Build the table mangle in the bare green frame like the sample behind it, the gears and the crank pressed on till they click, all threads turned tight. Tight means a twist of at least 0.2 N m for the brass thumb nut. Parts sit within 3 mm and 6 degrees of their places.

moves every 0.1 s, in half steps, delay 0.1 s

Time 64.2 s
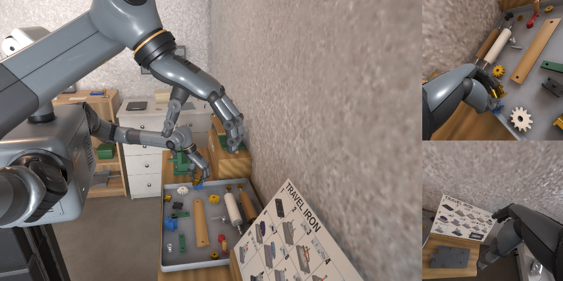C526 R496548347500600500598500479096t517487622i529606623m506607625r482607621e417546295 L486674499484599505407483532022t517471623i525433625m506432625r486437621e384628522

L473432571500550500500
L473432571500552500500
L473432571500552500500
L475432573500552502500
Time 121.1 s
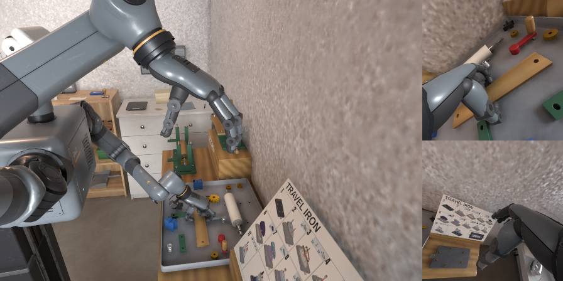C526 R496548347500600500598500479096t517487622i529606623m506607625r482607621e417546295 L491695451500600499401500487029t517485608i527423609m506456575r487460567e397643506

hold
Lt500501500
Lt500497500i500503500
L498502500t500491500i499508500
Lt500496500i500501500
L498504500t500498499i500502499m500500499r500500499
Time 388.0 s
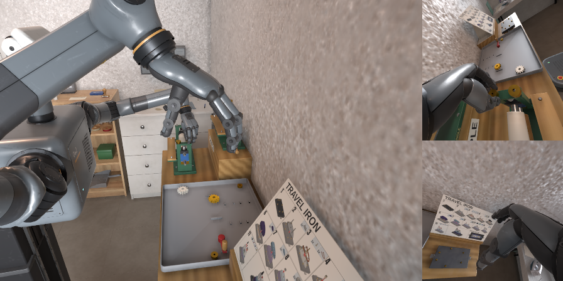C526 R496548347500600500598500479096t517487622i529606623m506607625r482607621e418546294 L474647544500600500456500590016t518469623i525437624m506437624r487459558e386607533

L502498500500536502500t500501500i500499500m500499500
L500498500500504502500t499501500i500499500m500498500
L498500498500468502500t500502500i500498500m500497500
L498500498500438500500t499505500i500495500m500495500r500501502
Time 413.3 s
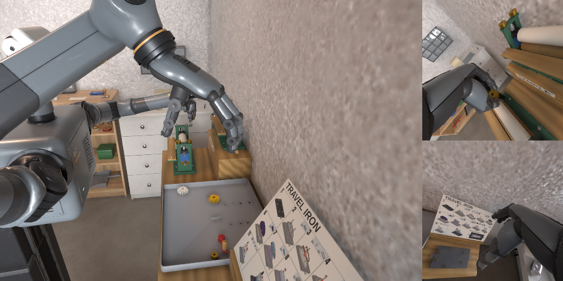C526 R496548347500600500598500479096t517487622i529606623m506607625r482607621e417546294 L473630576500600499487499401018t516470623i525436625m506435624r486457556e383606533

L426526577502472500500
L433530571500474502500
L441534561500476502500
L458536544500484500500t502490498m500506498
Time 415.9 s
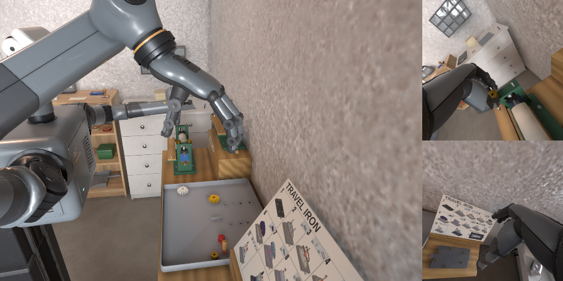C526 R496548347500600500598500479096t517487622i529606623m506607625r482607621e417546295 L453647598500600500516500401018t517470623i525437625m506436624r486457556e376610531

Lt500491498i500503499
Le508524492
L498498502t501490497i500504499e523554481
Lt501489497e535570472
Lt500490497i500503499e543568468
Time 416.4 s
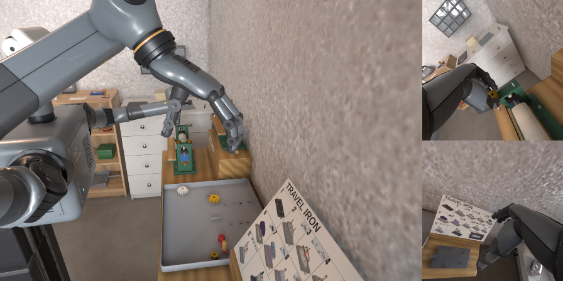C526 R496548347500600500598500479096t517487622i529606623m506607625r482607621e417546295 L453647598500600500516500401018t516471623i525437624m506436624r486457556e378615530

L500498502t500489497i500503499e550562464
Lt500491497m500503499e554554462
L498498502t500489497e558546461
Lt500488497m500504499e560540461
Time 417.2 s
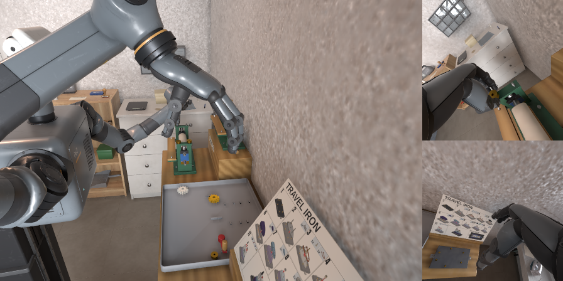C526 R496548347500600500598500479096t517487622i529606623m506607625r482607621e417546295 L453647598500600499516499401018t517471623i525437624m506436624r486457556e401636513

hold
L496500502500526500500
L496502502500556500500t501479493i500508498m500508497r500500501
L494502502498586500500t502470488i499512496m500512495
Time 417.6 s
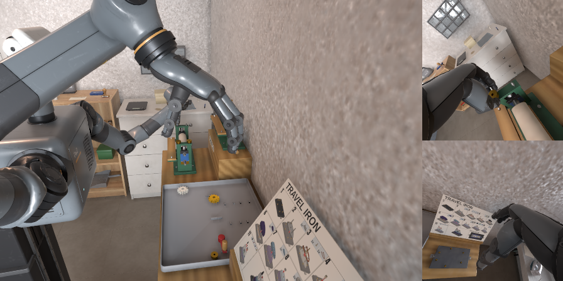C526 R496548347500600500598500479096t517487622i529606623m506607625r482607621e417546295 L453647598500600499509499400018t517471623i525437624m506436624r486457556e401637513

L494502502498606500500i499513496m500513495
L494502504500614498500t502470488
L494502504500616498500r500500499
L496502504500616498500
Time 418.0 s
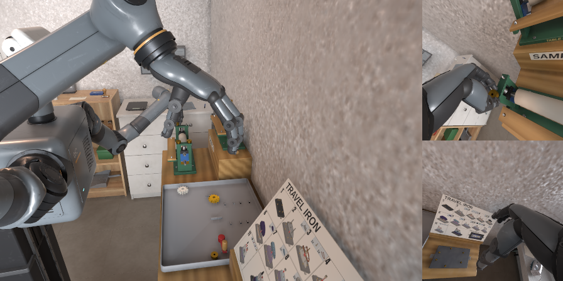C526 R496548346500600500598500479096t517487622i529606623m506607625r482607621e417546295 L453647598499600498441498419016t517469623i525438624m506437624r486457557e390637515

L496502506498616498500i499513495
L498502506498616498500e526418553
L498502506500612498500t502478492i499510497m500511496
L500502506500594498500t500492498i500504499m500504499
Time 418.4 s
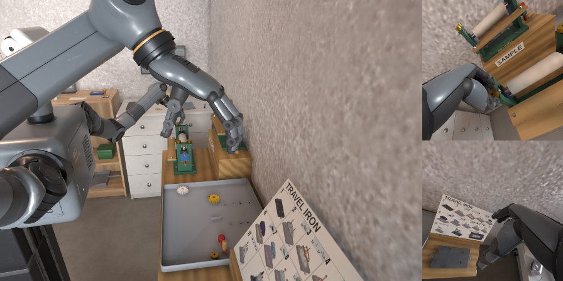C526 R496548346500600500598500479096t517487622i529606623m506607625r482607621e417546294 L452647598499600499400499492016t517469623i525437624m506436624r486457556e390624525

L500500506498570500500t500501500i500499500m500499500
L498500504498538500500t499501500i500499500
L498502504500510500500t499501500i500499500m500498500
L500502502500478500500t499502500i500498500m500498500
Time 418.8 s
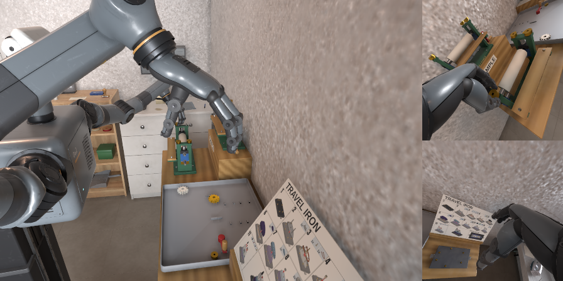C526 R496548347500600500598500479096t517487622i529606623m506607625r482607621e418546294 L452647598500600498410501543020t517471623i525435625m506435624r486457556e400606531

L500500500500448502500t500504500i500496500m500495500r500501502
L496500498500420502500t500505500i500496500m500497500r500501505
L498498498500400500500t500503500m500498500r500503506e444600453
L500498498500390500500r500502506
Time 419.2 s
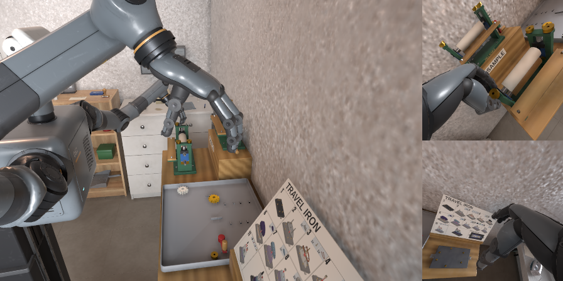C526 R496548347500600500598500479096t517487622i529606623m506607625r482607621e417546295 L452647598499600498401499510028t517475623i525431625m506431624r487458558e391619528

L502498498500386500500r500501505
L504500498502384500500r500500504
L504502500502386500500e526540461
L504500500500386502500
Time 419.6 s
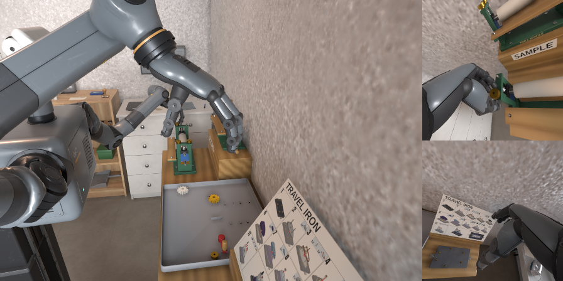C526 R496548347500600500598500479096t517487622i529606623m506607625r482607621e417546295 L452647598500600498426499432030t516476623i526430625m506431624r487460565e386634518

L504500500500386502500
L506502500500384502500
L504502500500386502500t500498500i500503500m500502500
L504500500500404504500t500495500i499506500m500505500
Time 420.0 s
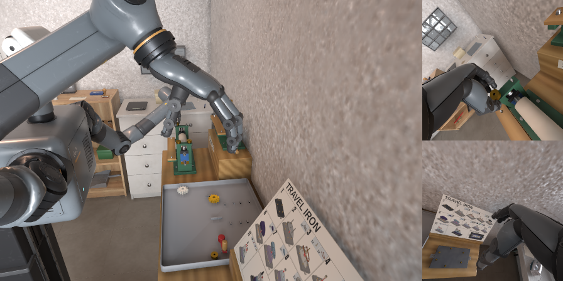C526 R496548347500600500598500479096t517487622i529606623m506607625r482607621e418546294 L452647599501600498503498400030t516476623i526430625m506431624r487460566e398637513

L502498500500426504500
L500498500500456502500t501500500i499506500m500505500
Li499506500m500505500
Lt500502500i499506500m500505500
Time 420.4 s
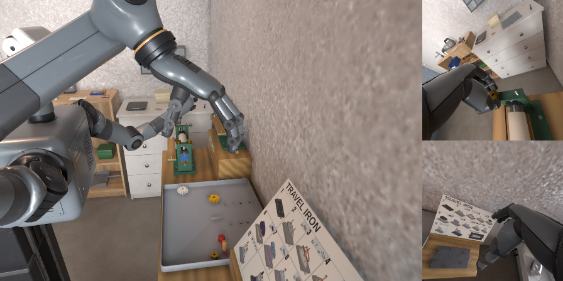C526 R496548347500600500598500479096t517487622i529606623m506607625r482607621e418546294 L453647598500600499555499417022t516474624i525436625m506436625r487460566e411631513

Lt500499500i500502500m500501500
L502500498500502502500t501488498i500506498m500504498r500499499
L502500496500524502500t502476493i499510496m500508496r500500497
L502500496500552500500t503468488i499515493m500513493
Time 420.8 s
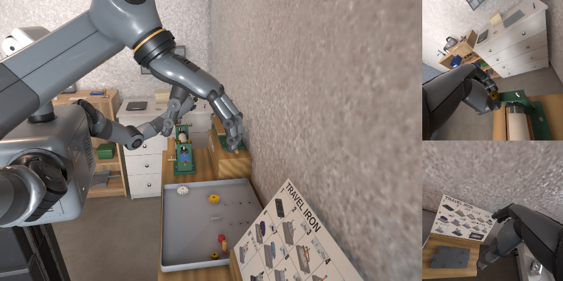C526 R496548347500600500598500479096t517487622i529606623m506607625r482607621e418546294 L452647599500600499556499417019t517474624i525439625m506439625r487460566e412631514

L500500496500582498500t503471489i499516493r500500497e430534499
L498498498498604498500t502477492i499515494m500513494r500500497
L498498498498614500500i499515495m500513495r500500497
L498498498500616500500t502474491i499517494m500514494r500500497
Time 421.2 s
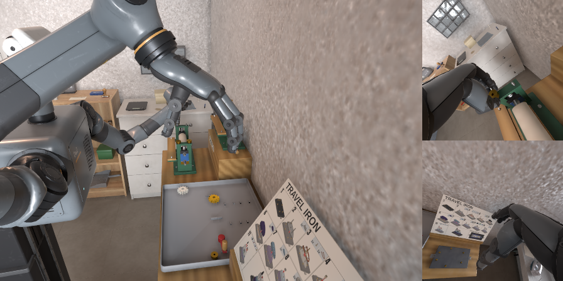C526 R496548347500600500598500479096t517487622i529606623m506607625r482607621e418546294 L453648598500600498503498400016t517471623i525439625m506439624r487460562e399637513

L498498498500616498500t503471489i499518493m500515493r500500497
L496498498498614498500
L496498498498616498500r500499498
L496500500498616498500
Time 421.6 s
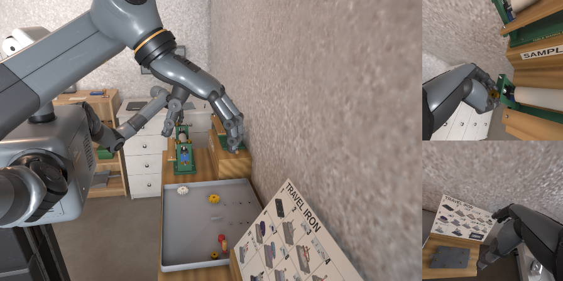C526 R496548347500600500598500479096t517487622i529606623m506607625r482607621e418546294 L453647598499600498427498432016t517471623i525439625m506438624r487460559e388635517

L496498500498616498500
L498498500498612498500t502476492i499514495m500512495r500499499
L498498502500596500500t501491497i500506498m500505498
L498498502500572500500t500501500i500499500m500499500r500501500
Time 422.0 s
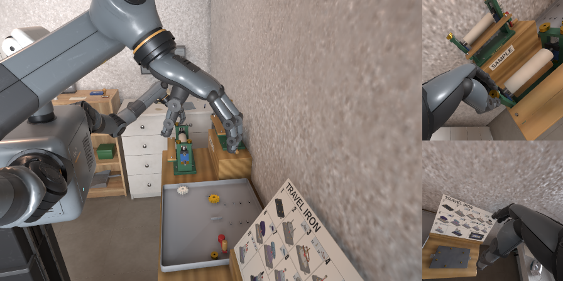C526 R496548347500600500598500479096t517487622i529606623m506607625r482607621e418546294 L453647598499600499401499511016t517471623i525439625m506439624r487459557e391619528

L496498502498540500500i500499500r500501501
L496498502498512500500t499501500i500498500m500498500
L498500500500480500500t499502500i500499500m500498500
L498500500500452500500t499504500i501495500m500495500r500500501
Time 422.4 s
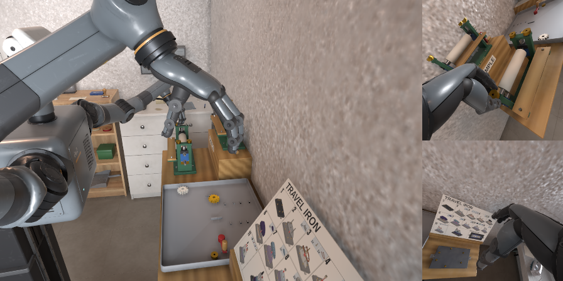C526 R496548347500600500598500479096t517487622i529606623m506607625r482607621e417546294 L453647598500600498410500544021t518473623i525437625m506437625r487459558e400606532

L498500498500422500500t500505500i501493499m500494500r500501504e439594469
L500500500500400500500t500502500i501493499r500501506
L500500498500390500500i500496499r500501506
L502498498500386500500t500498500i500500501r500500505e478572451
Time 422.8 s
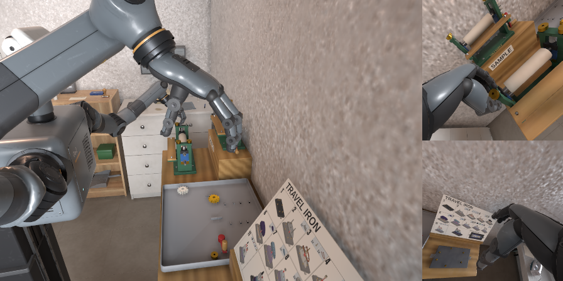C526 R496548347500600500598500479096t517487622i529606623m506607625r482607621e417546295 L452647598499600498400499492031t517478623i526430624m506431625r487460561e388623526

L502498498502386500500i500501500
L504500500502386500500t500499500i500502500
L504502500500384502500
L504500500500384502500
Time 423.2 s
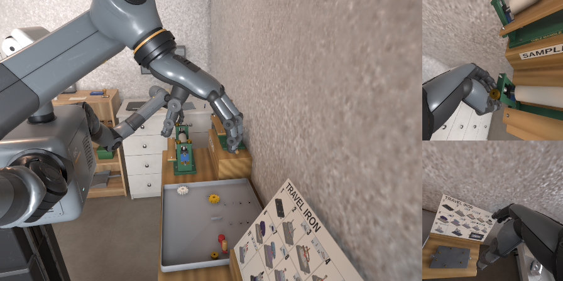C526 R496548347500600500598500479096t517487622i529606623m506607625r482607621e417546295 L452647598500600499440499420030t517476623i526430624m506430625r487460566e386636517

L504500500500384502500
L504500500500386502500t500499500m500502500
L504500500500402502500t500496500i500504500m500505500
L504498500502422504500
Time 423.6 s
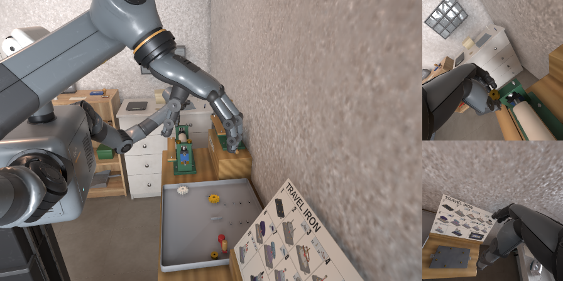C526 R496548347500600500598500479096t517487622i529606623m506607625r482607621e417546294 L452647598501600498521498402029t517476623i526430624m506431625r487460566e401635514

L502498500500452504500t500496500i500504500m500505500
L500498500500482502500t500496500i500504500m500505500
Lt500499500i500504500m500500499
L498500498t500501500i500504500m500499499
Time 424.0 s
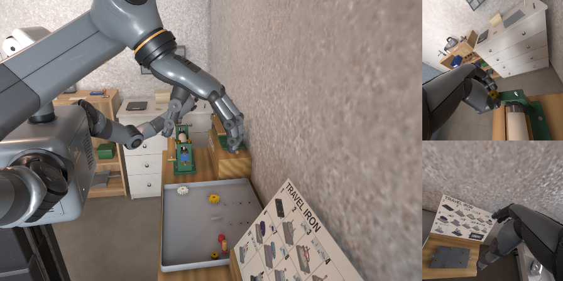C526 R496548347500600500598500479096t517487622i529606623m506607625r482607621e417546294 L453647598500600499556499417021t517472624i525435624m506436625r487460566e411630514

Lt500497499i500501500m500502499
Lt501487496i500505498m500508498r500499498
L500502500500522500500t501484496i500506498m500509498r500500497
L500502498500550500500t501484496i499507498
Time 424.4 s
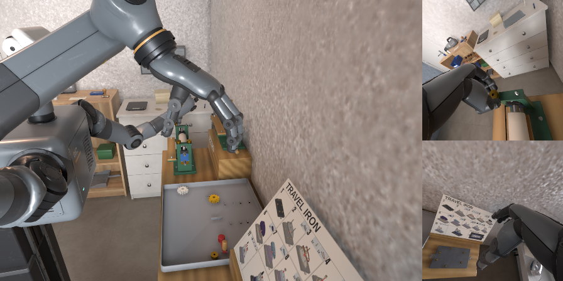C526 R496548347500600500598500479096t517487622i529606623m506607625r482607621e417546294 L453647598499600499556500417019t517472623i525437625m506437624r487460566e411631514

L498500498498580498500t501482495i499508498m500508497r500500497
L498502500498602498500t502480494i499510497m500510496r500500497e418528500
L498502500500612500500t502477492i499512496m500512495
L498502500500616500500t502474490i499513495m500513494r500500497
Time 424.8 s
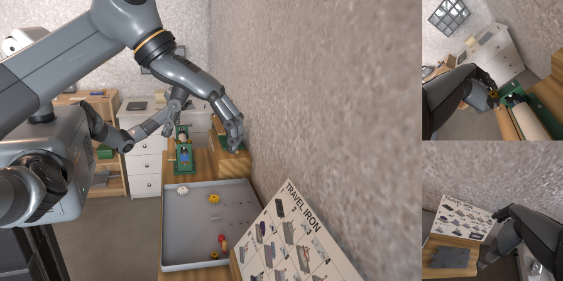C526 R496548347500600500598500479096t517487622i529606623m506607625r482607621e417546294 L453647598500600499505499400016t517470623i525437624m506438624r487460562e398636514

L498502500498616498500t502472489i499514495m500514494
L498502500498616498500i499514495r500499497
L498502500498616498500
L498502502498616498500r500499498
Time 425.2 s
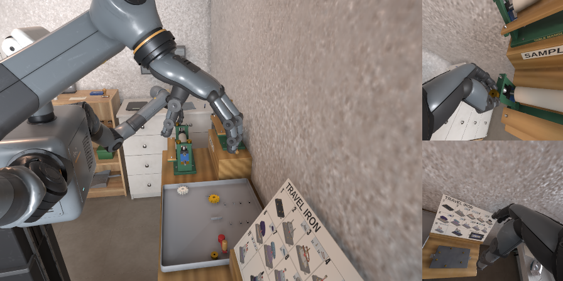C526 R496548347500600500598500479096t517487622i529606623m506607625r482607621e418546294 L452647598499600499428498431016t517469623i525437624m506438624r487459559e386634518

L498502502498616500500
L500502502500614500500t502476491i499512496m500512495r500499499
L500500502498598498500t501490497i500505498m500505498
L500500502498574498500t500501500i500499500m500499500r500500501
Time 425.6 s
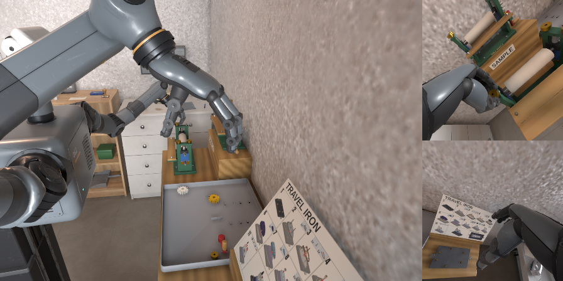C526 R496548347500600500598500479096t517487622i529606623m506607625r482607621e418546294 L452647598499600499400499509016t517470623i525438624m506438624r487458557e389618528

L498500502498544500500i500499500m500499500r500501501
L498500500500516500500t499501500i500498500m500498500
L500500500500482500500t499501500i500498500m500498500
L500500500500454500500t500504500i500496500m500495500
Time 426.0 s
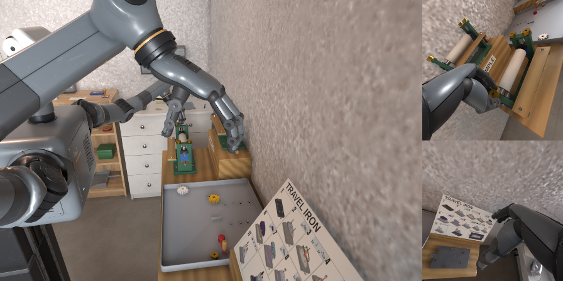C526 R496548347500600500598500479096t517487622i529606623m506607625r482607621e417546294 L452647598500600499410500544020t517472623i525435624m506436624r487459558e399605532

L498500500500426500500t500504500i500495500m500495500r500501504e437590471
L498500498500404500500i500497500r500501506
L500500498500390500500t500501500
L502498498500386500500r500500505e474572453
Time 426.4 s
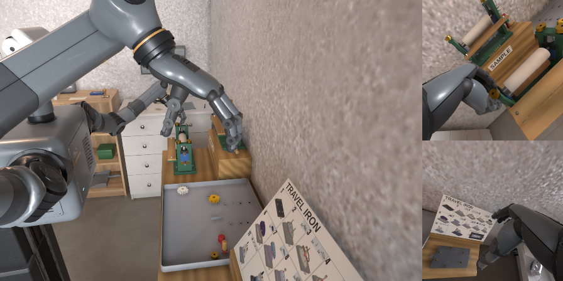C526 R496548347500600499598500479096t517487622i529606623m506607625r482607621e417546295 L452648598499600499400499495029t517476623i526431624m506431624r487460561e387622526

L502498498500384500500
L504500500500384500500
L504500500502386502500r500500501
L504500500502386502500r500500501
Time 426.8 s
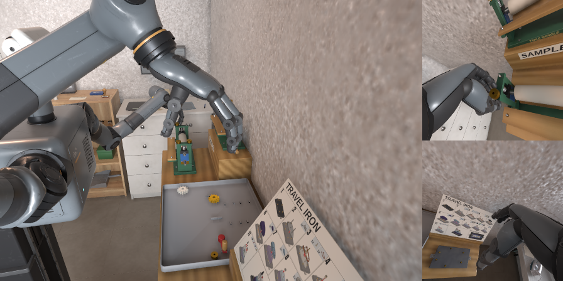C526 R496548347500600500598500479096t517487622i529606623m506607625r482607621e417546295 L452647598500600498439498421029t517476623i526431624m506431624r487460566e385635517

L504500500500384502500
L504500500500384502500t500499500
L504500500500398502500t500495500i500504500m500504500
L504500500500420502500
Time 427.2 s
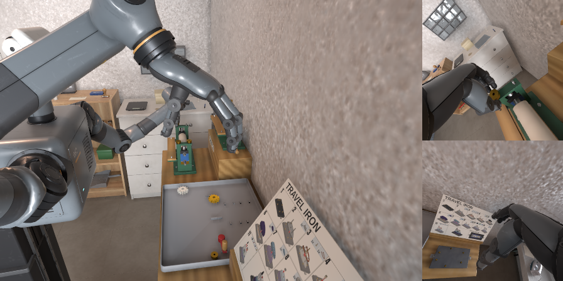C526 R496548347500600500598500479096t517487622i529606623m506607625r482607621e417546295 L452647598501600499519498402029t517476623i526431624m506431624r487460567e399635515

L502498500500450504500t500496500i500504500m500504500
L498498500500480502500t500496500i500504500m500504500
Lt500501500i500504500m500504500
L498500500500500500500i500499500m500505500
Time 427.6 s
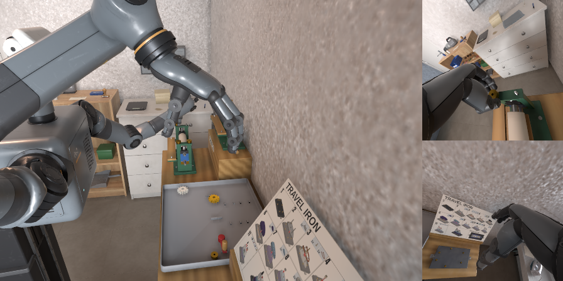C526 R496548347500600500598500479096t517487622i529606623m506607625r482607621e417546295 L453647598500600499556499417021t517472624i525435624m506435624r487460567e409631515

Lt500498500i500501500m500501500
L502500500500520500500t501484496i500506498m500504498r500500498
L502500498500548500500t502474492i499511497m500508496r500500497
L498500498500576500500t502480494i499509498m500507497
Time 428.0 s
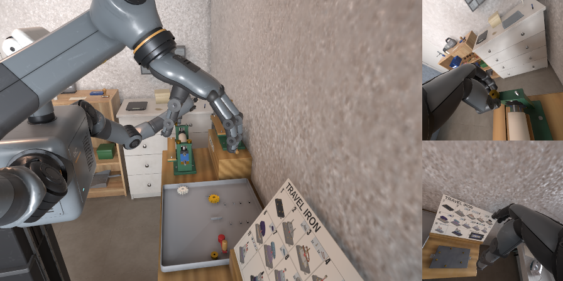C526 R496548347500600500598500479096t517487622i529606623m506607625r482607621e417546295 L453647598500600499551499414019t517472624i525436624m506438624r487460566e408631515

L498500500498600500500t502480493i499510497m500509496r500500497e418524500
L498500502498612500500t502479493i499511497r500500497
L498500500500616498500t502476491i499513496m500511495
L498500500500616498500t503473489i499514495m500512494r500500497
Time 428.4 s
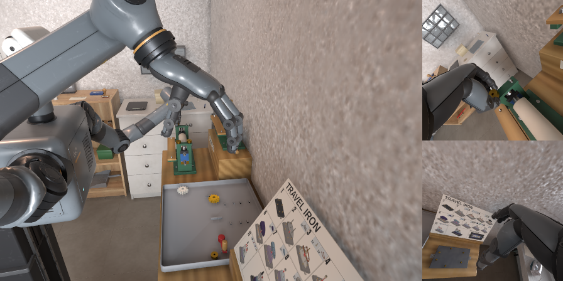C526 R496548347500600500598500479096t517487622i529606623m506607625r482607621e418546294 L452648598499600498486498401016t517470623i525436625m506438624r487460562e393636515

L498500500500614498500t503471488i499515494m500513494
L498500502498616500500r500500497
L498500502498616500500r500499498
L500500502498616498500t502472489r500499498
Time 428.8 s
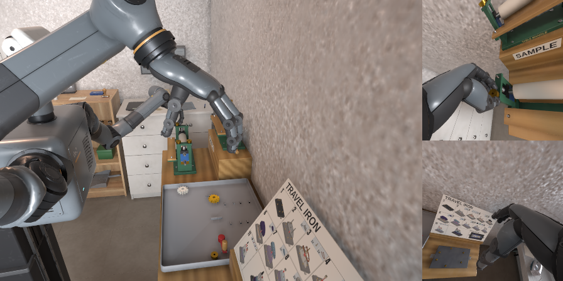C526 R496548347500600500598500479096t517487622i529606623m506607625r482607621e418546294 L452648598499600499416498446015t518469623i525436624m506438624r487460559e383631520

L500500502498616498500t502475490i499514496m500512495
L500500500498600498500t501488496i500506498m500505498
L500500500498578498500t500500499i500499500m500499500r500501501
L500498500500548500500t500501500i500499500
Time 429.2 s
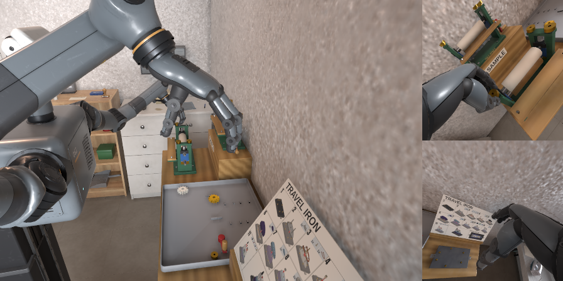C526 R496548347500600500598500479096t517487622i529606623m506607625r482607621e418546294 L452648598499600499403500524016t518469623i525436624m506438624r487459557e392614530

L498498500500518500500t500501500i500498500m500498500
L500498500500484500500t500501500i500498500m500498500
L500500500500456500500t500502500i500496500m500496500
L498500500500426500500t500504500i500496500m500495500r500500504e433590473
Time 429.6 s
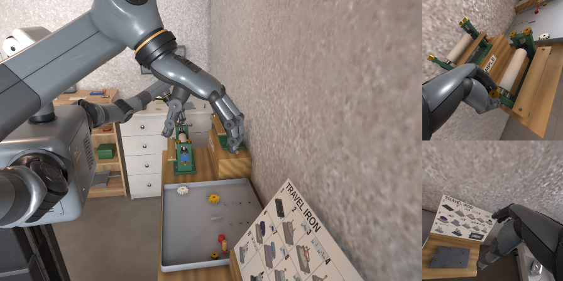C526 R496548347500600500598500479096t517487622i529606623m506607625r482607621e418546294 L453647598500600499408500540022t518473623i525434624m506436624r487460558e397607532

L498500498500400500500t499504500i500498500r500500505
L498500498500388500500t499502500r500500506
L502498498500386500500r500500504
L504498498500386500500r500500503e496556458
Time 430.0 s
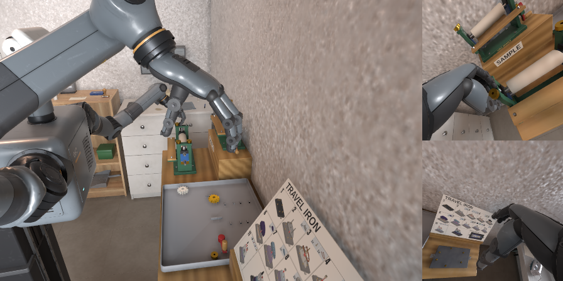C526 R496548347500600500598500479096t517487622i529606623m506607625r482607621e417546295 L452648598499600498404499474029t517476623i526431624m506431624r487460563e383626524

L504500500502384500500
L504500500502384500500
L504500500500386502500r500500501
L504500500500384502500
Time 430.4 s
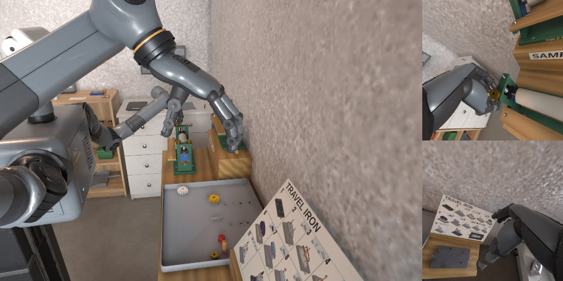C526 R496548347500600500598500479096t517487622i529606623m506607625r482607621e417546295 L452647598500600499457499410029t517476623i526431624m506431624r487460566e385636517

L504500500500384502500t500499500
L504500500500400502500t500495500i500504500m500504500
L502500500500420504500
L500500500500450504500t500496500i500504500
